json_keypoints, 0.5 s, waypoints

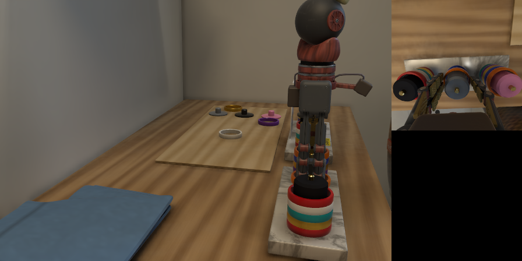R 423 286 84, -1 0 -100, -10 -100 0, 71. Base. Camera 505 1030 372, 17 -95 -27, -98 -18 -1
{"arm": {"points": [423.8, 285.4, 203.7, 427.3, 331.0, 83.9, 418.6, 240.7, 83.6]}, "base": [0.0, 0.0, 0.000]}

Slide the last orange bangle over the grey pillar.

{"arm": {"points": [421.7, 284.6, 181.5, 425.4, 327.3, 61.8, 417.3, 243.6, 61.2]}, "base": [0.0, -0.1, 0.000]}
